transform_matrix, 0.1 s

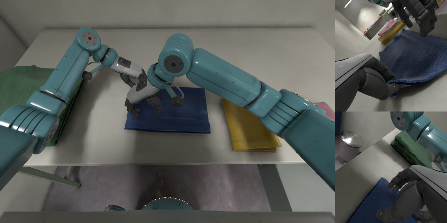R 425 65 878, -1 -10 -99, 6 99 -10, 54, tips 15 12 124, 21 82 125, 4 81 125. L 563 112 835, -1 -14 -99, 5 99 -14, 0, tips 17 -43 122, 22 -58 125, 4 -53 123. Base. Head 0 57. Camera 160 0 1294, 54 0 -84, 0 -100 0
right matrix: -0.998 0.055 -0.008 0.425 0.056 0.993 -0.104 0.065 0.002 -0.104 -0.995 0.878; gripper: 0.054; thumb: 0.015 0.012 0.124; index: 0.021 0.082 0.125; middle: 0.004 0.081 0.125
left matrix: -0.999 0.054 -0.006 0.563 0.054 0.989 -0.139 0.112 -0.002 -0.139 -0.990 0.835; gripper: 0.000; thumb: 0.017 -0.043 0.122; index: 0.022 -0.058 0.125; middle: 0.004 -0.053 0.123
base: 0.000 0.000 0.000
head: 0.000 0.998

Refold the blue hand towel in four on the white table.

right matrix: -0.999 0.052 -0.002 0.429 0.052 0.993 -0.103 0.099 -0.003 -0.103 -0.995 0.872
left thumb: 0.019 -0.068 0.110; index: 0.020 -0.036 0.115; middle: 0.005 -0.046 0.120
